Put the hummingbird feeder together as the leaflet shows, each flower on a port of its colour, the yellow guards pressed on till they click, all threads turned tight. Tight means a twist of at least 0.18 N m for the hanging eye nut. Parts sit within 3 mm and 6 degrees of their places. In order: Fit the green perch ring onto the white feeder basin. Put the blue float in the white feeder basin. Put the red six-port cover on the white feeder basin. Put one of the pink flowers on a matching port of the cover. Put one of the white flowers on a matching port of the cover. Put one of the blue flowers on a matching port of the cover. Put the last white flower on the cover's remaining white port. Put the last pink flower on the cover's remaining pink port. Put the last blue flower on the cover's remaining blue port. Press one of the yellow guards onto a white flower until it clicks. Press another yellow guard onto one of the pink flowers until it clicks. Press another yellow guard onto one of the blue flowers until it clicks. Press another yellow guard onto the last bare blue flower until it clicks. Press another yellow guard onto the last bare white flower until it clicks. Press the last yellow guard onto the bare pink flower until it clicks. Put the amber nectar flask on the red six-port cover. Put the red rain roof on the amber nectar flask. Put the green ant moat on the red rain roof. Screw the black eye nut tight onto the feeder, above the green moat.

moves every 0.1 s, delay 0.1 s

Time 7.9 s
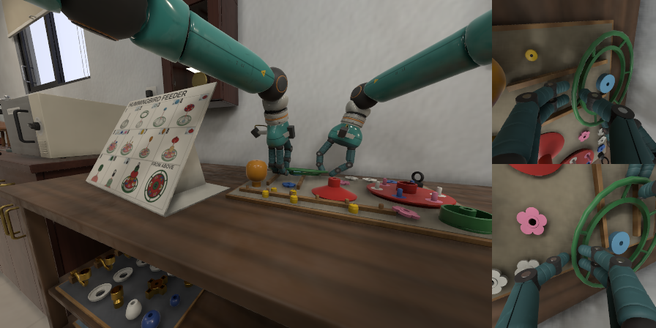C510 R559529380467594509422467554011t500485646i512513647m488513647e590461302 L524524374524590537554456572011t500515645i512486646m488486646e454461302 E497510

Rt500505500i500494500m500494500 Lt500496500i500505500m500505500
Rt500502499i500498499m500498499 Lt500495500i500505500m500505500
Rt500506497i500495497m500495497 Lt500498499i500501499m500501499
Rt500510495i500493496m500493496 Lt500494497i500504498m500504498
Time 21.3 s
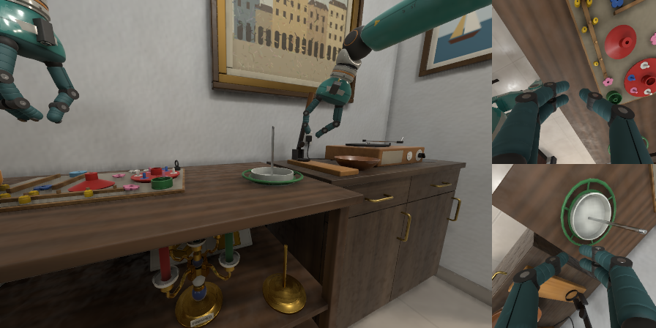C510 R559500383468592525414461532015t500483645i512516647m488516647e604448299 L421493326501600500512500599015t500517646i512485647m488485646e383439262 E497510

B554472479
B555471479
B553472479
B548475481
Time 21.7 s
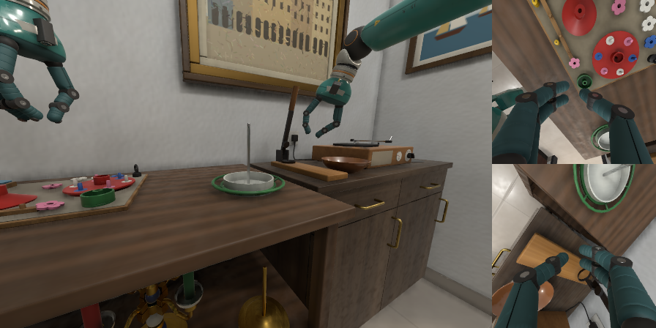C510 R552496384468592524414461532015t500483645i512516647m488516647e597443299 L414488327501600500512500599015t500517646i512485647m488485646e376434262 E497510

B540479484
B530484488
B520490493
hold
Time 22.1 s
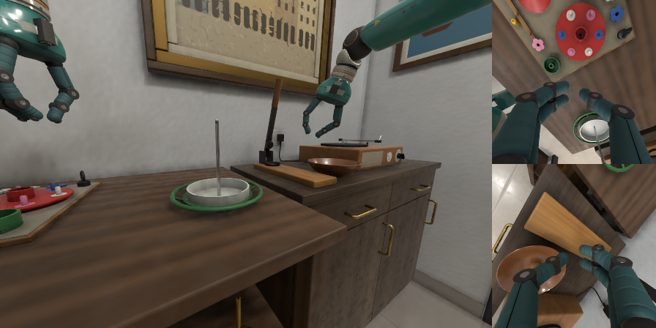C510 R553498381468592524414461532015t500483645i512516647m488516647e598444296 L415490324501600499512501599015t500517646i512485647m488485646e377435259 E497510

hold
hold
hold
L501501502
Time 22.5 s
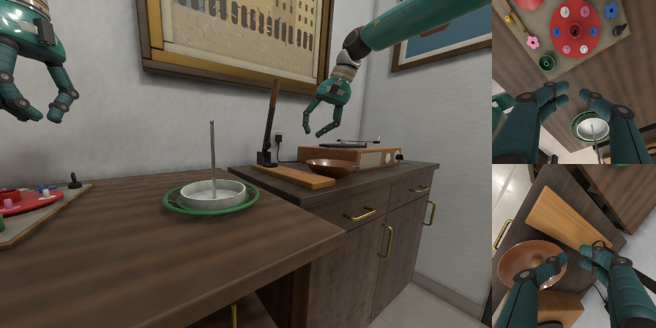C510 R552497380467592524413461531015t500483645i512516647m488516647e598444296 L415490321501600500510500599015t500517646i512485647m488485646e378435257 E497510

hold
hold
hold
hold
